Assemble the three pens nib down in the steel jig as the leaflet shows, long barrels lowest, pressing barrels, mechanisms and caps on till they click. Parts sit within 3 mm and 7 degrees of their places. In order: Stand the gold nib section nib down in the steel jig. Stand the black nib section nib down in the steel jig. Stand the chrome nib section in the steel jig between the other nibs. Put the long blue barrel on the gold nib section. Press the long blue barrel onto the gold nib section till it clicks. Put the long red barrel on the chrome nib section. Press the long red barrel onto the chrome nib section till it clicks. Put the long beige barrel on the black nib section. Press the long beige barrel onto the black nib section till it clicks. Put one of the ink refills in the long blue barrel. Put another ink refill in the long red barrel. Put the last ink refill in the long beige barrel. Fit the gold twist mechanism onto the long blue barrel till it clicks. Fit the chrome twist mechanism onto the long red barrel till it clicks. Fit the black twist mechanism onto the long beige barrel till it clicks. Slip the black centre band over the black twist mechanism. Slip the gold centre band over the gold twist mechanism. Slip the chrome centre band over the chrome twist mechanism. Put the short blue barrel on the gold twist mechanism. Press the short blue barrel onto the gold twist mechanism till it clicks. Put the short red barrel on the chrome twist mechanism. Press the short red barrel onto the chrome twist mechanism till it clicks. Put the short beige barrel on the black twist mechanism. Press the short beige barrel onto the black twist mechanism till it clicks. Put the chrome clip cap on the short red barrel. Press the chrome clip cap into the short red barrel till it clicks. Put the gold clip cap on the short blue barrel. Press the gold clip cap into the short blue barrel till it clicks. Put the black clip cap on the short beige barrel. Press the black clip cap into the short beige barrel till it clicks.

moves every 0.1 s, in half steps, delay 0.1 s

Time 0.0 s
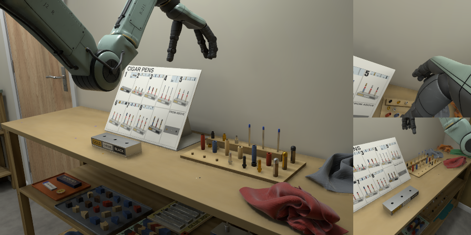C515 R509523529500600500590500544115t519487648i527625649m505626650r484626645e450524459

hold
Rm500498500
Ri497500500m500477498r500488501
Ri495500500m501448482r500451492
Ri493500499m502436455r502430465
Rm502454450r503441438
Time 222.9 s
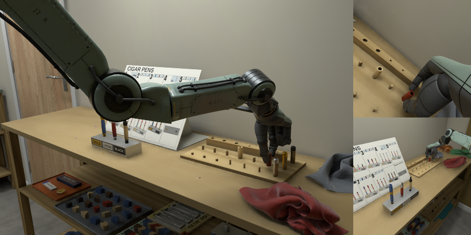C515 R564594482504600505561494579012t519534648i521579651m508553589r487549579e467533421

hold
Rt500502500i500496500
Rt500506500i500494500
Rt500509501i500494500
Rt500504501i501494500
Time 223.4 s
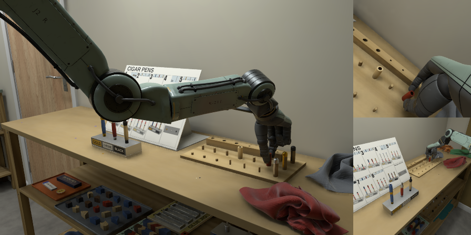C515 R564593482504600505561494579005t519539649i521574651m508553589r487549579e467533421

Rt500504500
Rt501503499i501496499
Rt501507497i501493497m500499497r500500498
Rt501508497i501492497m500500496r500500496
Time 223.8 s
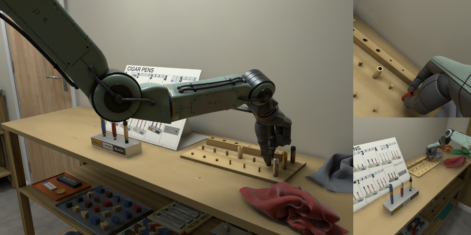C515 R564593482504600505561494579001t519541649i522571650m508553588r487549578e467533421

R500492500t501507498m500500496
R500476500t501511497i502489497m500500496r500500497
R490464504t502515495i503485495m500500496r500500497
R470458513t502516495m500500496r500500497
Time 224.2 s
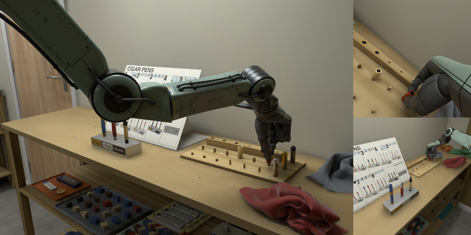C515 R563589482504600505561493579000t519542648i522570650m508553583r487549574e466534421

R446462522t502515495i502486495m500500496r500500497
R424470534t502514496m500500496r500501497
R408476541
R405478544t502513496m500500497r500501497
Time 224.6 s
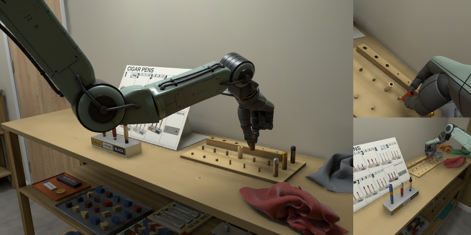C515 R545581490505600505561493579000t519542648i522570650m508553578r487550570e454540421

R405478544i502487496m500501497r500501497
R405478541
R405478541t503512496i501488496r500502499
R405476544t503512497
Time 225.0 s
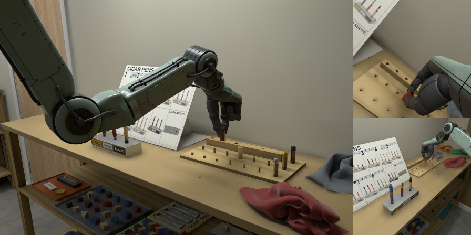C515 R524576499505600505561493579001t519542648i522570650m508554576r487552568e441545421

R405476544t503511497i501489496
R407478542
R405478541t502511497i502490497
R407476542
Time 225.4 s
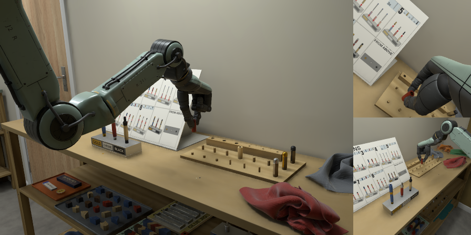C515 R505571507505600505561493579001t520541649i522570650m508554576r487552568e432547421

R407478542t502512497
R407478542
R407478542t502510497
R405478541i501490497
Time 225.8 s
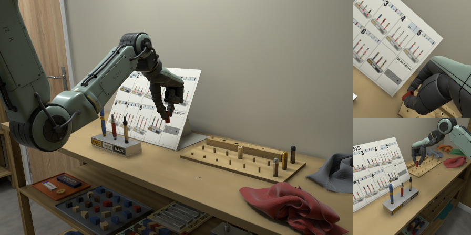C515 R481565518505600505561493579001t520542649i522570650m508554576r487552568e425548422

R405476541t502509497
R407476542t502508497i501491497
R407476542t501508498
R407478542500500503500t501509497
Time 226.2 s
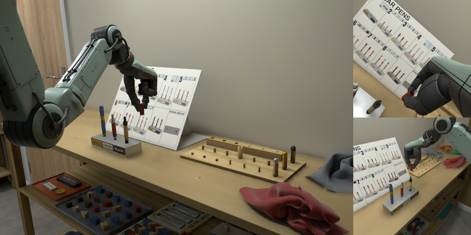C515 R463561526505600505561493579001t520541648i522570650m508554576r487552568e421548426

R409478539t501512497i501489497
R414480538t502513496i502488496
R431490530
R456502521t502511497i502488496
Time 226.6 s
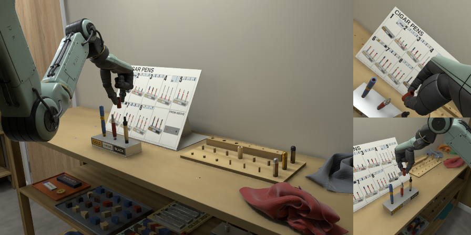C515 R444557534504600505561494579001t520542648i522570650m508554576r487552568e417546432

R477508511
hold
Rt502511497i501490497
hold
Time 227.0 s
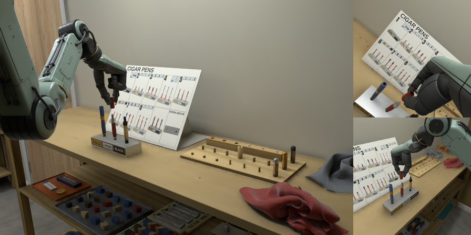C515 R442558535504600505561494579001t520542649i521570650m508554576r487552568e416546433

Rt502510497
R499504499i502490497
R499512496503500500500t502509498
R497518494506500500500i501491497
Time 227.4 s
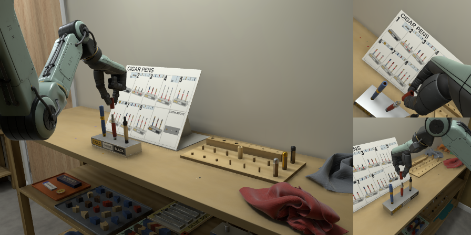C515 R441560535504600506561493579001t520542649i522570650m508554576r487552568e416547431

R497518494504500499500
R499514496
R499514499t501508498i501492498
R499514501
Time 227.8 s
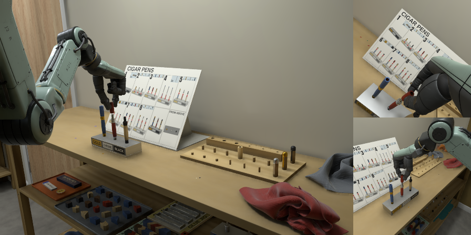C515 R441563534504600507561492579001t520541649i521570650m508554576r487552568e415548428

R501516501i501493498
R500516500503500500500t501507498
R500516500t501506498i501494498m500500501r500499500
R500514500m500500502r500499501
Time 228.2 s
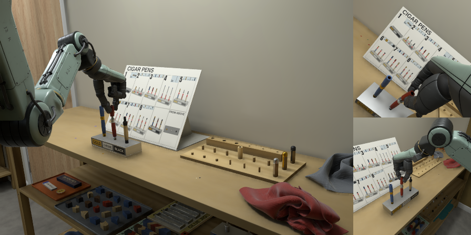C515 R441566535504600508561491579001t520541649i521570650m508554576r487552568e415548426

hold
R500504500t500509497i501491497
Rt501510497i502490497m500500499
Rt501511497i502489497r500500499
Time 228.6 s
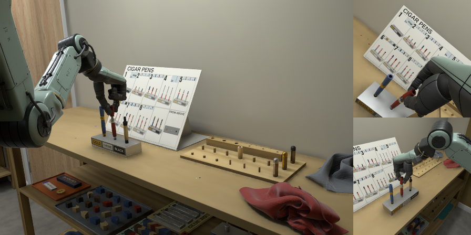C515 R441567535504600508561491579000t520542648i521570650m508554577r487551569e415548425

Rt502512497i502488496
Rt501511497i501489496
Rt501505499i501495499
Rt500500499i501500500r500500501
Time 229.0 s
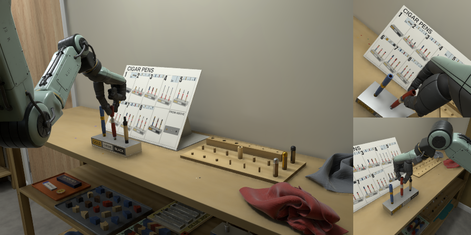C515 R441567535504600508561491579001t520542649i521570650m508554576r487551568e415548425

hold
Rt500499500i500500499
Ri499501500
Rt500499500i499502500
Rt500495500i499506500m500500502r500499502
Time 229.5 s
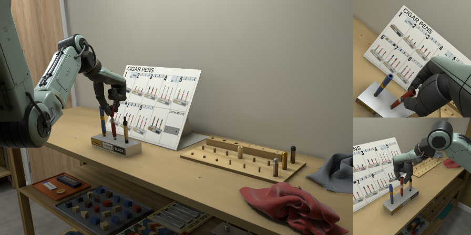C515 R441567535504600508561491579004t520540649i522572650m508554576r487551569e415548425

Rr500498506
Rm500499508r500499506
Rt500499500m500499505r500499507
R500488500m500497506r500499505
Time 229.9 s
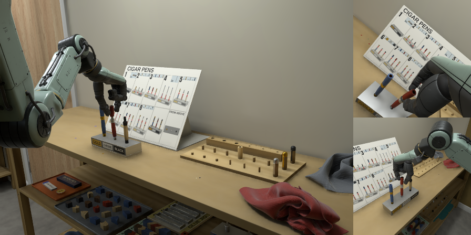C515 R441567535504600508561491579011t519535648i521578650m508553582r487550574e415548425

R500470500m500498505r500499504
R500462500
R500464500
R500476500m500501502
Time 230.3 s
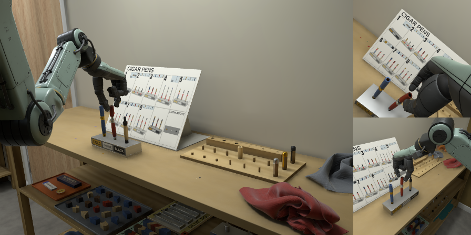C515 R441560535504600509561491579010t519535648i521578650m508551587r487548579e415547428

hold
hold
R500500500i500499500m500501501
Rt500503500i500495500
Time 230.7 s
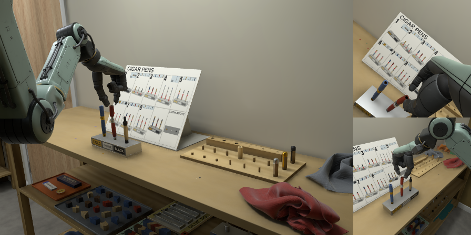C515 R441559535504600508561491579010t519535648i521578650m508552589r487548579e415547429

Rt500504500i500494500
Rt500504500i500494500
Rt500504500i501494500
Rt500503500i501494500
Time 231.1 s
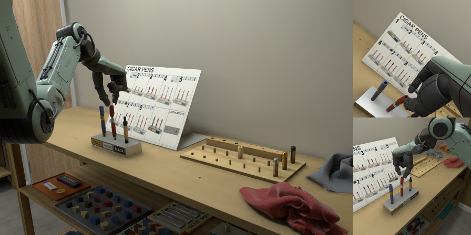C515 R441559535504600508561491579002t520540648i521571651m508552589r487548579e415547429

Rt500504500i501494500
Rt500504500i501494500
Rt500504500
Rt499504500i500496499
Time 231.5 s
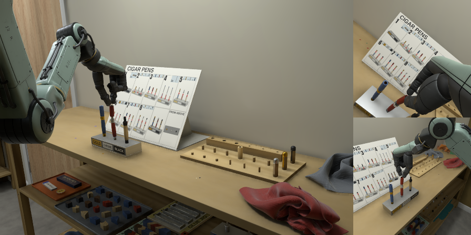C515 R441559535504600508561491579000t520545649i523563651m508552589r487548579e415547429

Rt500504500
R500502500496500501500t500504500i500499500
R500504500490500501500t500501500
R501506501t500504499i501495499m500500498r500500499
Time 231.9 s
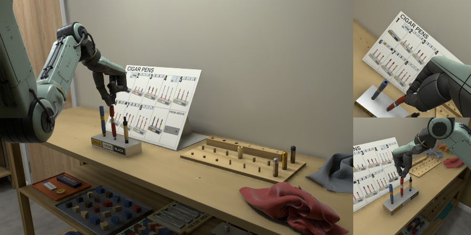C515 R441559534504600504561494579000t519547649i522563651m508552589r487548579e415547431

R501508501497500500500i501494498m500500497r500500497
R500510500499500501500t501507497i502491497m500500496r500500496
R500508503t501506499i501496499m500500496
R501508504t501508498m500500498r500501498
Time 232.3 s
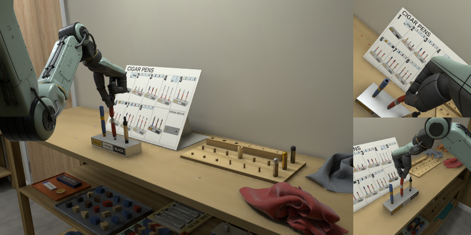C515 R441561535503600504561495579000t519546649i523560650m508552584r487548575e416546432

R500508506t501509498i500496499m500500499
R500512506t501510497i501493498m500500499r500501499
R500518500t501511497i501490497m500500497r500501497
R500522497t501510497i501491497m500500496
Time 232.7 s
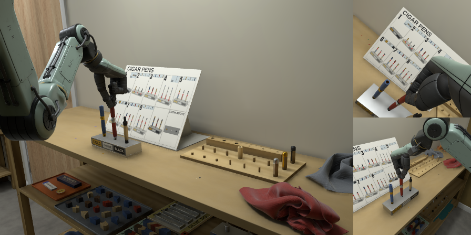C515 R441561536503600504561495579000t519548649i523562650m508552583r487550574e416546432

R500526497t501508498i501493498r500501497
R500526497t502509497i502491497m500501498
R500520500t502507498i501493498
Rm500500501r500499501
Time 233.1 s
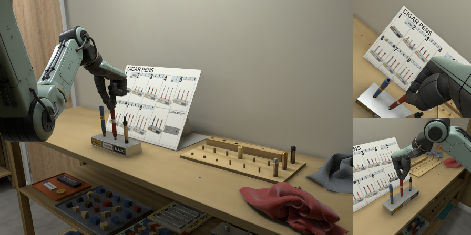C515 R441563536503600504561495579000t519548649i523562650m508553580r487551571e415547431

Rt501506498i500495498m500500502r500499502
R501516499t502508498i501493498
R501510499t502507498i501494498
R501504501t501504499i500498499m500500502r500500502
R501498501t502506499i501496499m500499503r500499502
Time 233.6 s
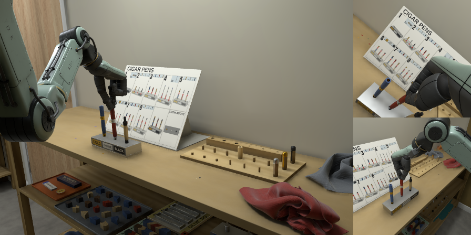C515 R441563535503600504561495579000t518548649i523561650m508553581r487550573e416547431

R500490500t501504499i500499500m500499503r500499503
R500484500t501504499m500500504r500499503
R503478497t501506498i500496499
R507478493t501509497i501492497m500501500r500500499
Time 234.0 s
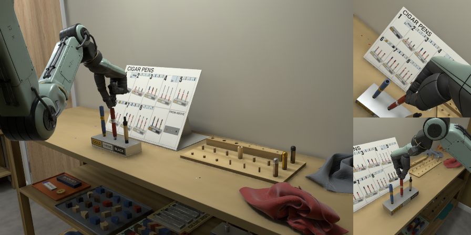C515 R441559535503600504561495579000t519548649i522563650m508552587r487549577e416546433

R508486494t502511497i502491497m500500496r500501497
Rt502513496i502487496r500500497
Rm500500496r500500497
R500500500t502509497i502490497m500500496r500501497
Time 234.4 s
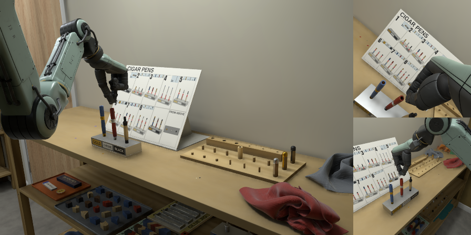C515 R442558535503600503561495579000t518549649i522562650m508553583r487549574e416546433

Rt501500499i500501500m500500498
Rm500500503r500500502
Ri500501500m500500506r500499505
Rt501504499m500500506r500499505
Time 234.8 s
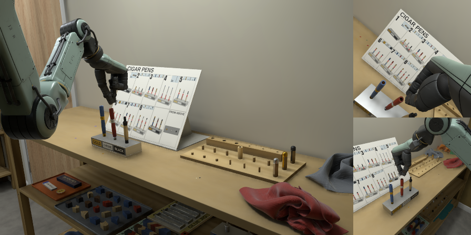C515 R442558535503600503561495579000t518546649i523561650m508553582r487549573e416546433

Ri500501500
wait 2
Rt501504499
Ri500502501r500500501
hold
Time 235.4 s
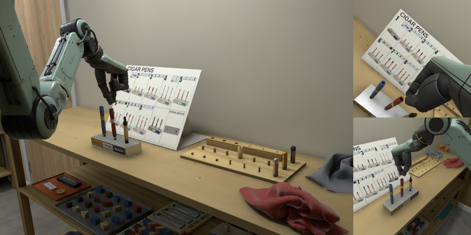C515 R442558535503600503561495579000t519546649i523561650m508553587r487549577e416546433

hold
Rt501505498i501499499m500500499r500500499
Ri500498499m500500498r500500498
Rm500500497r500500497
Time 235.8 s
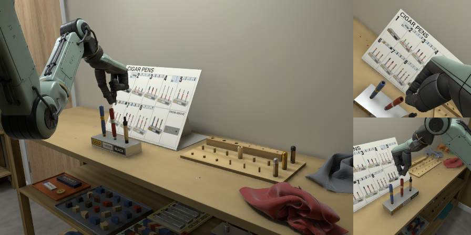C515 R442558535503600503561495579000t519546648i524561650m508553586r487549577e416546433

R513502496t501502499i500503500m500500499r500500499
R528506489t500494500i498515503m500500502r500500502
R554512480t500487500i497520502m500500505r500500504
R578516470t500487500i498519501r500500504
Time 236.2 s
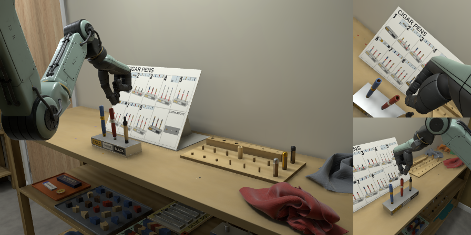C515 R449559532503600503561495579001t519541648i522570652m508552587r487549577e418547431

R592520465i499511499
R596520463501500499500i499504499
R599522463t501500500i499500499
R599522463
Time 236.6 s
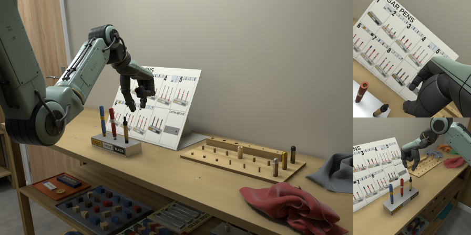C515 R470564524503600504561495579015t519532648i521580651m508553589r487549580e423548426

R599522463
R599520463t500501500
R599520463
R598520462
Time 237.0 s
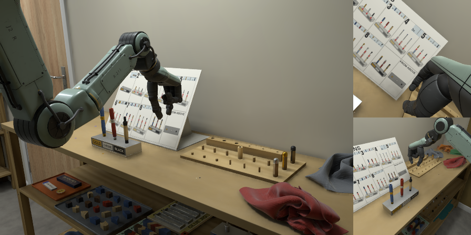C515 R492568516503600504561495579013t519533648i520579650m508553589r487549580e429547424

R598522462
R598520465
R599520463501500499500
R599522463
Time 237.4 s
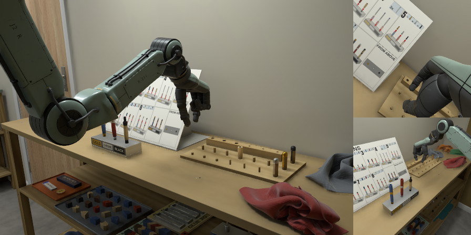C515 R517574507503600504560495580013t519533648i520579650m508553589r487549580e438545424

R598522462
R596520463
R593520466
R589520468
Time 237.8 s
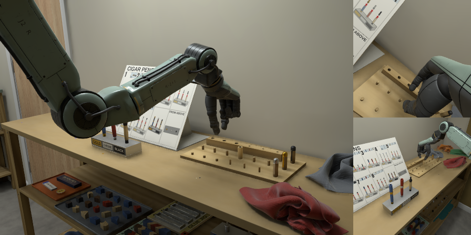C515 R536578500503600505560495580013t519533648i520579650m508553589r487549580e450541425

R568522475500500497500
R538522485
R516516493
hold
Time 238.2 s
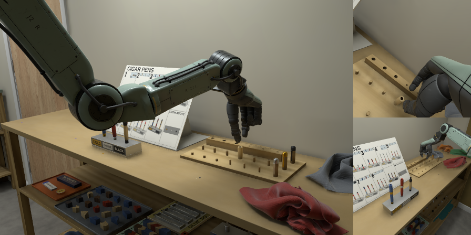C515 R546583496503600505560494580013t519533648i520579650m508553589r487549580e456538425

hold
hold
R497514503
R494528506
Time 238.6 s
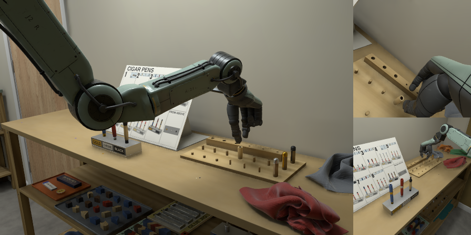C515 R546584496504600505560494580013t519533648i520579650m508553589r487549580e455538425

R494536506
R496534504501502499500
R499532501
R500526500
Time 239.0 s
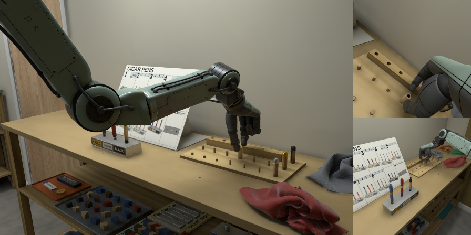C515 R545592497504600505561494579013t519533648i520579650m508553589r487549580e454539425

R500514500
hold
R500500500
hold
Ri500499500
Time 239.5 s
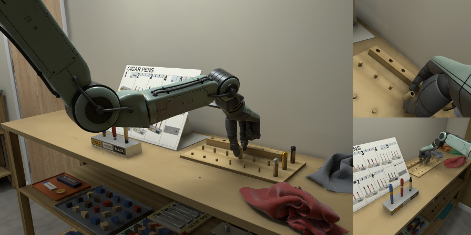C515 R545593497504600505561493579013t519533648i520579650m508553589r487549580e454539425

Rt500504500i500495500
Rt500507500
Rt500509500i500495500
Rt500503500i501495500
Rt500503500
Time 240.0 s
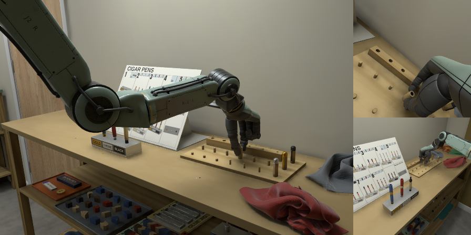C515 R545593497504600505561493579003t519541648i521574651m508553589r487549580e454539425

Rt500501500i500497499
Rt501507498i501493497m500500498r500500497
Rt502513496i502488496m500499496r500500496
Rt502514495i502487495
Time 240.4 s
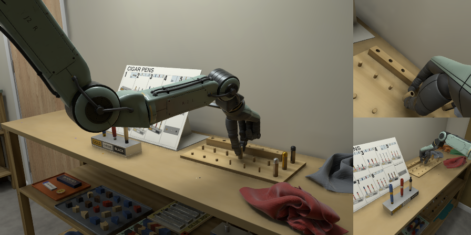C515 R545593497504600505561493579001t519541648i521570650m508553588r487549578e454539425

R501498499t502514496i502487496m500500496r500500497
R501484499i502486496m500500496r500500497
R497468500m500500496r500500497
R480460506m500500496r500500497
